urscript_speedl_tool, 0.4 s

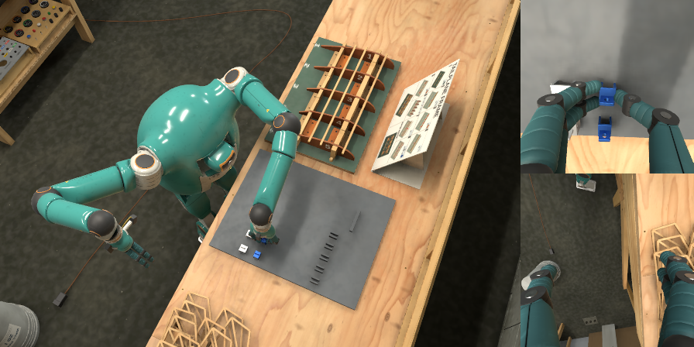R -493 1445 476, 5 100 -1, 84 -5 -54, 126, tips 0 -75 146, 12 74 147, -12 74 147. L -80 1650 577, 0 100 0, 90 0 -43, 14, tips 0 16 144, 12 -15 146, -12 -15 146. Base. Camera 1681, -5 89 45, 100 6 0

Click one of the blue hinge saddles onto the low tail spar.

speedl(in_tool([0.000, 0.000, 0.000, 0.00, 0.00, 0.00]), a=5) # right
rq_move(0) # right
set_thumb([0.000, 0.000, 0.000]) # right
set_index([0.000, 0.000, 0.000]) # right
set_middle([0.000, 0.000, 0.000]) # right
speedl(in_tool([0.010, -0.001, -0.051, 0.00, 0.00, 0.00]), a=5) # left
rq_move(255) # left
set_thumb([0.000, 0.000, 0.000]) # left
set_index([0.000, 0.000, 0.000]) # left
set_middle([0.000, 0.000, 0.000]) # left
set_base([0.000, 0.000, 0.000])
